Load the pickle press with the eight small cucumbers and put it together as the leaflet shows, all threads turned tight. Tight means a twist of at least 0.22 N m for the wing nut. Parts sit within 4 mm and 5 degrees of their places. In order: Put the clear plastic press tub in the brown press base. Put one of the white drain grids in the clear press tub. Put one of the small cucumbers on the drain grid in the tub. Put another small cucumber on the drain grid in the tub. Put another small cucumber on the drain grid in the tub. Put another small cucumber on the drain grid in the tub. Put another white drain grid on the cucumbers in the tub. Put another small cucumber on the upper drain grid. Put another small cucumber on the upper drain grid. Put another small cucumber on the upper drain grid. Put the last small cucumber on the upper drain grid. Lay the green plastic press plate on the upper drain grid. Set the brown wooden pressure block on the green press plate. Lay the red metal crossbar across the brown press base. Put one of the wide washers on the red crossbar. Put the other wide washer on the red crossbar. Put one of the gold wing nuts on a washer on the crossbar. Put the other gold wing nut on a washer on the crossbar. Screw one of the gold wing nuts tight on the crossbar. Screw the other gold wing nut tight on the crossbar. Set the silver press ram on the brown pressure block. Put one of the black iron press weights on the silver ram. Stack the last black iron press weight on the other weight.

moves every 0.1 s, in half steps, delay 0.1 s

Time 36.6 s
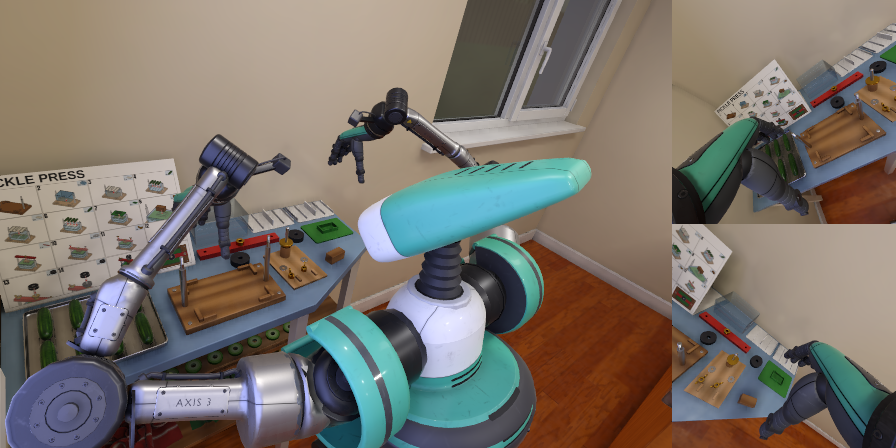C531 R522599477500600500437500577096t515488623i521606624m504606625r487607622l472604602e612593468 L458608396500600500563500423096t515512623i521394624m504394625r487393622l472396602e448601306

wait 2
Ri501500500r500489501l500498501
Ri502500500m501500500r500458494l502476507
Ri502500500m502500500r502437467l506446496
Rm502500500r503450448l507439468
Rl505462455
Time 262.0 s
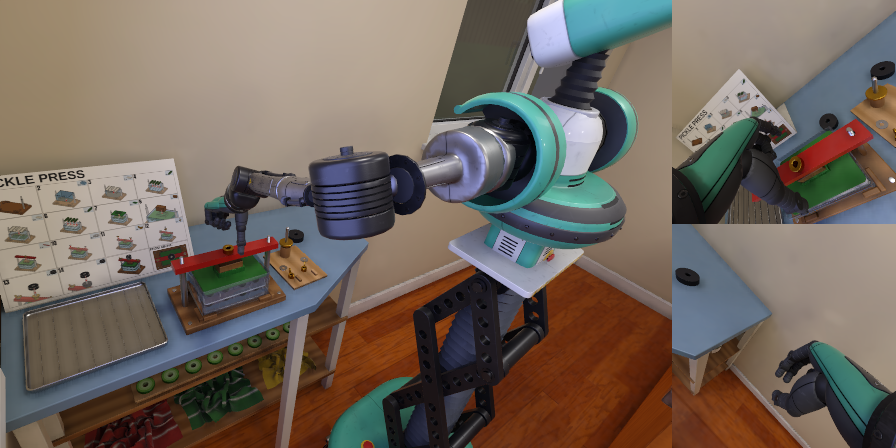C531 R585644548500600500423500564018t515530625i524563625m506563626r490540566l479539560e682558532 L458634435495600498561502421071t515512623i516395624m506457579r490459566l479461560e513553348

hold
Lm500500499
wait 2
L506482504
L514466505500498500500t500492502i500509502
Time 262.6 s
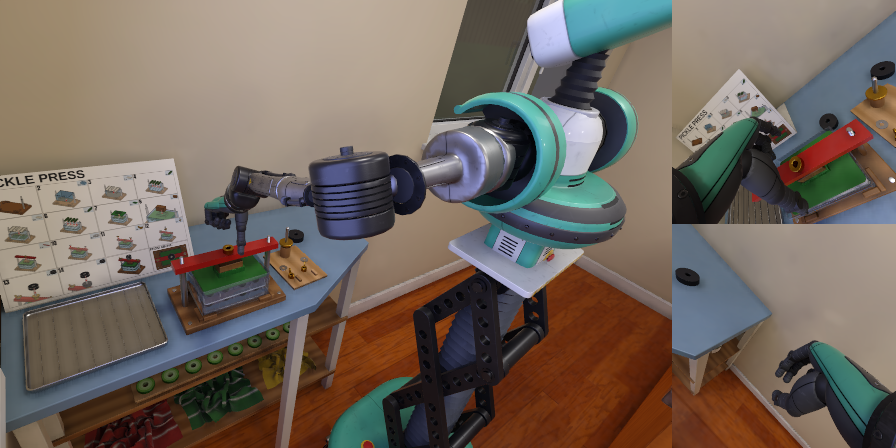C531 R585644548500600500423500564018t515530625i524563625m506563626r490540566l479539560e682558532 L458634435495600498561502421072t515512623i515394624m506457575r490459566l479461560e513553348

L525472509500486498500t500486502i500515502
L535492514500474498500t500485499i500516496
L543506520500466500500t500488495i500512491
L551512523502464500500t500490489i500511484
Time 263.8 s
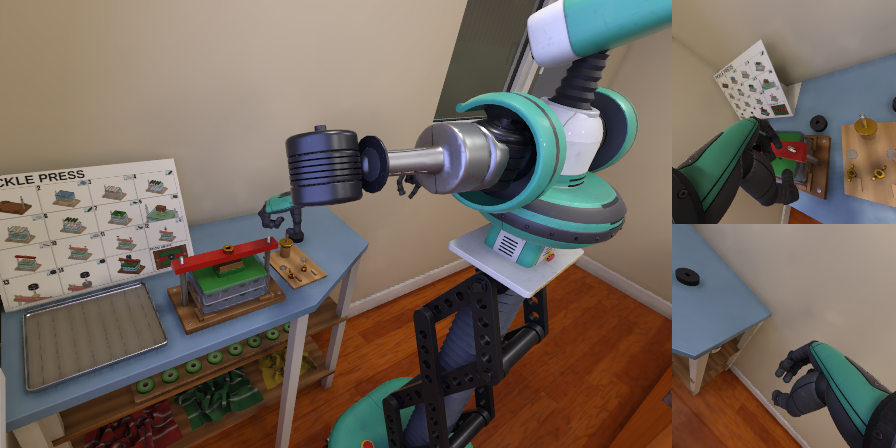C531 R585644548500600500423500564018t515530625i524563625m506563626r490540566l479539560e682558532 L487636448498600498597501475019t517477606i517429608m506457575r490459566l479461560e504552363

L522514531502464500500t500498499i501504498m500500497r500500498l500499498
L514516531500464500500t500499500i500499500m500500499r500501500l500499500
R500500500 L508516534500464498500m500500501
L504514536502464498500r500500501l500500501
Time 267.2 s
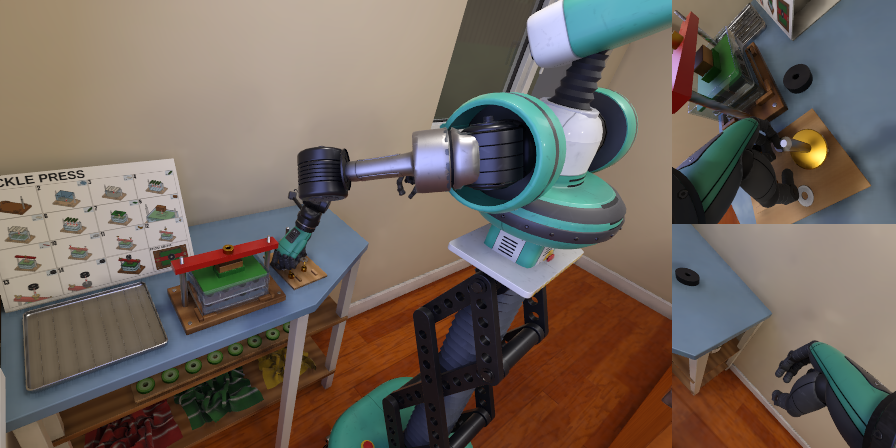C531 R585644548500600500423500564018t515530625i524563625m506563626r490540566l479539560e682558532 L494680472519597515575476562019t517478606i517430607m506457574r490460566l478461560e506577412

hold
L504504502
L508504506i499497502
L510504507
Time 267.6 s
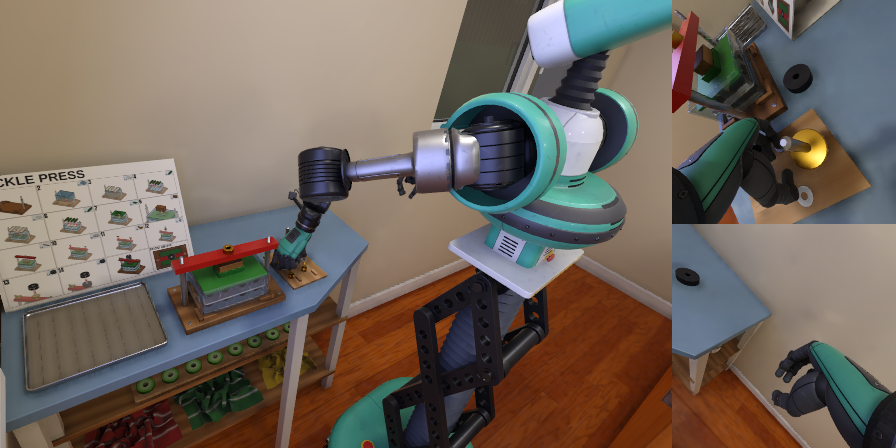C531 R585644548500600500423500564018t515530625i524563625m506563626r490540566l479539560e682558532 L495680472518597515575476562020t517478606i517430606m506457574r490460566l478461560e506577412

L510504507e503498512
hold
L504502502i499498503
L502492498
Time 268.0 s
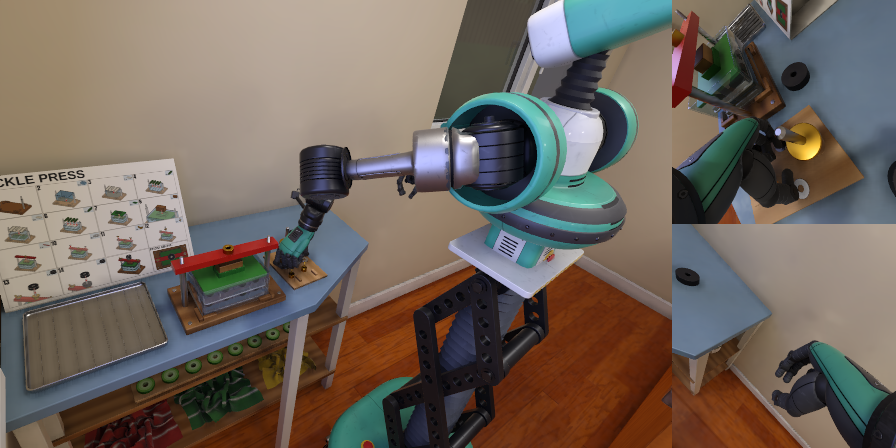C531 R585644548500600500423500564018t515530625i524563625m506563626r490540566l479539560e682558532 L496680474518597515575476562020t517478606i517429607m506457574r490460566l478461560e506577414

L500482498500500500500i500499502
L498478498496500506500t500499500i500501499
L496478496491500511500
L494480494485500517500i500502499
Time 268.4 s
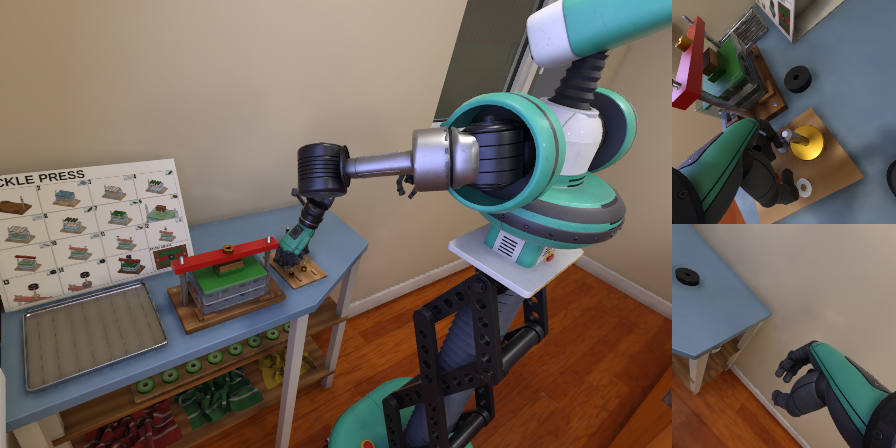C531 R585644548500600500423500564018t515530625i524563625m506563626r490540566l479539560e682558532 L496677474517598514575478562020t517478606i517428609m506457574r490460566l478461560e505576413

L492480492481500523500
L492484494483500521500
L494488496489500513500
L498494496494500506500
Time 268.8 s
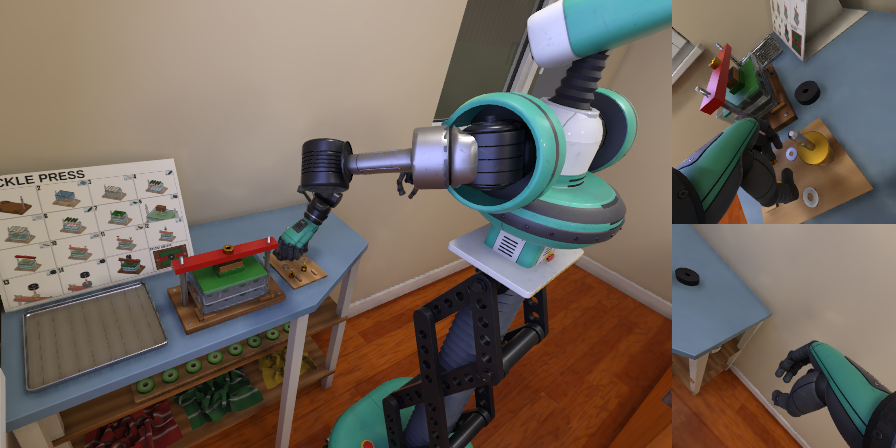C531 R585644548500600500423500564018t515530625i524563625m506563626r490540566l479539560e682558532 L494674472503600503577496564019t517477606i517430608m506457574r490460566l478461560e507575418

hold
L500500500
hold
hold
hold
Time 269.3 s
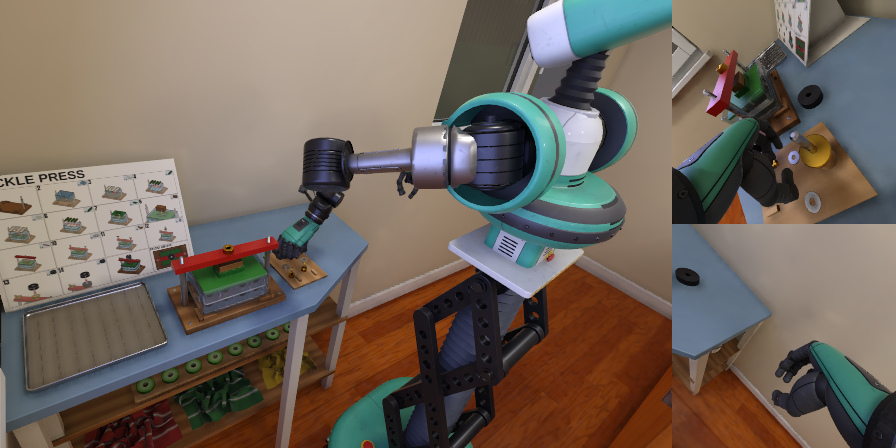C531 R585644548500600500423500564018t515530625i524563625m506563626r490540566l479539560e682558532 L493673471500600500577500564019t517477606i517430608m506457574r490460566l478461560e507575419

hold
hold
L500500498
hold
L500500498
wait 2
L492518494
L485536489
L489540489
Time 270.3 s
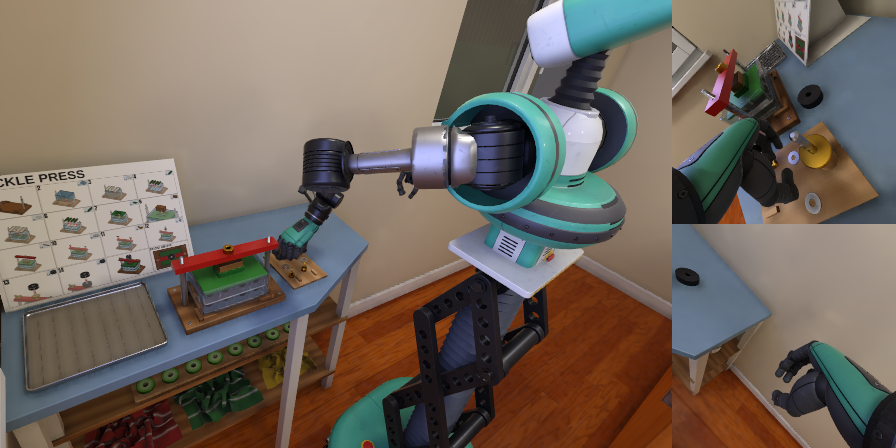C531 R585644548500600500423500564018t515530625i524563625m506563626r490540566l479539560e682558532 L493674471500600500577500564019t517477606i517430608m506457574r490460566l478461560e507576419

L496536494e511512513
L498522500e509508514
hold
hold
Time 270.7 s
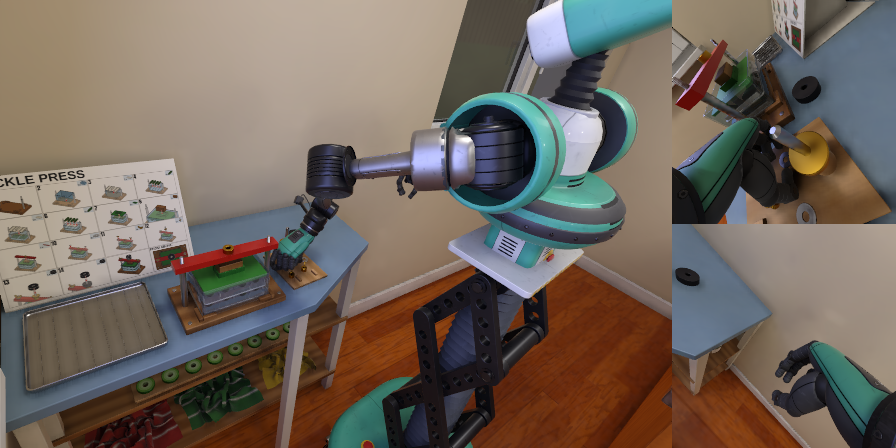C531 R585644548500600500423500564018t515530625i524563625m506563626r490540566l479539560e682558532 L491682469500600500577500564019t517477606i517430608m506457574r490460566l478461560e510579421

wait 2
L500500498
L500502500
L500502500
L500502500t500498500i500503500
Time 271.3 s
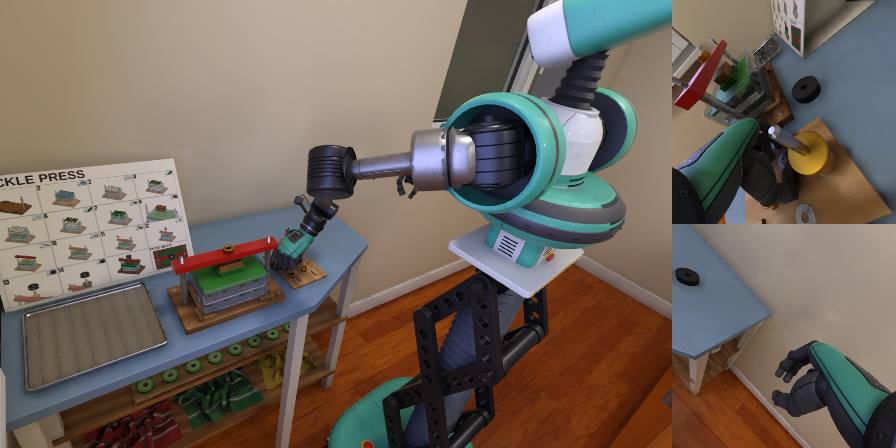C531 R585644548500600500423500564018t515530625i524563625m506563626r490540566l479539560e682558532 L491682469500600500577500564018t517477606i517430607m506457574r490460566l478461560e510579421

Lt501496500i501505500
hold
L502502500t501497500i501504501
Lt500497500i500504501
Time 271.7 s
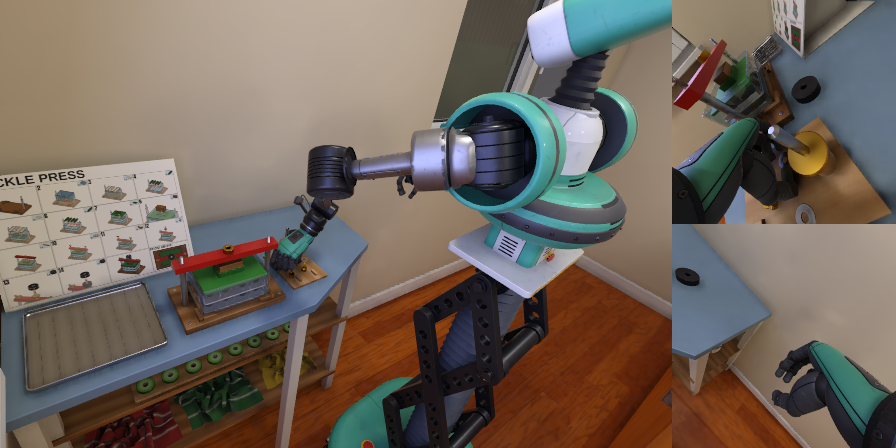C531 R585644548500600500423500564018t515530625i524563625m506563626r490540566l479539560e682558532 L491682469500600500577500564013t517474606i518434607m506457574r490460566l478461560e510579421

Li500504500
Lt500497500i500505500
Lt500501500i500501500
Lt500498499i500503499m500500498r500500498l501500498
Lt500497498m500500497r500500497
Lt501496499i501504499m500500497r500500497l501500497
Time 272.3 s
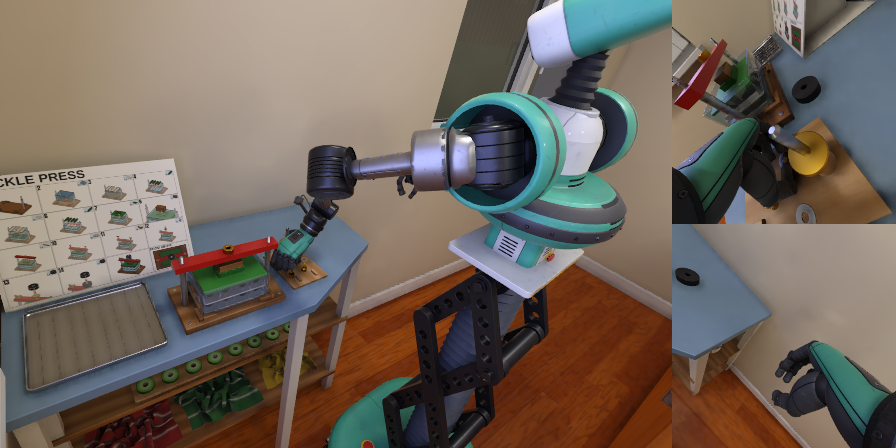C531 R585644548500600500423500564018t515530625i524563625m506563626r490540566l479539560e682558532 L491682469500600500577500564010t517472607i518438608m506457574r490460566l479461559e510579420

L500502500498500500500m500500497r500500497
Lt500497498m500500497r500500497l500500498
Lm500500497r500500497l500500498
hold
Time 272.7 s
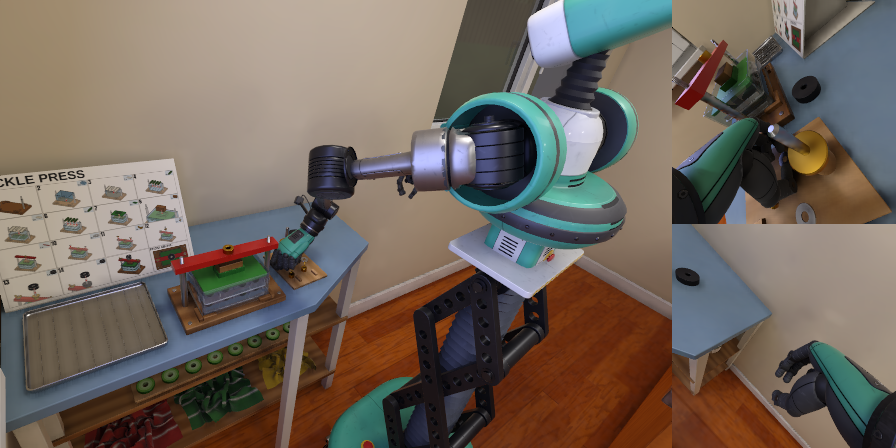C531 R585644548500600500423500564018t515530625i524563625m506563626r490540566l479539560e682558532 L491682469500600500577500564009t518471607i518437608m506457569r490460561l479461556e510579421

L500498500m500500497r500499498l500499498
L502480502
L506456504
L508430506m500499498r499499498l500499499
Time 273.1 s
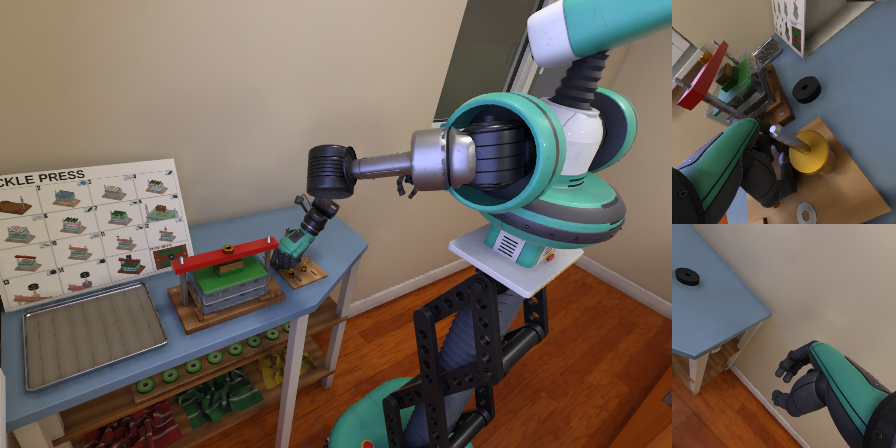C531 R585644548500600500423500564018t515530625i524563625m506563626r490540566l479539560e682558532 L491680470500600500577500564009t518470606i518437609m506456566r490459559l479460554e509579420

L510414507
L510408507e477450483
L506408504e479448483
L498410496e481454475
